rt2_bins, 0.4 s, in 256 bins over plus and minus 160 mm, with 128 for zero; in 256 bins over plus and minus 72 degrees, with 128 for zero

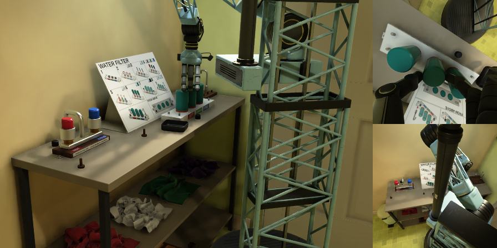R 468 251 982, -2 1 -100, -97 25 2, 50, tips 0 -40 175, 30 123 159, 0 34 177, -30 122 159. Camera -1373 762 1400, 92 -25 -30, -25 -97 3

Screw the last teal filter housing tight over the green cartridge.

0 128 128 128 128 128 125 192 128 115 131 128 127 130 128 149 135 128 129 128
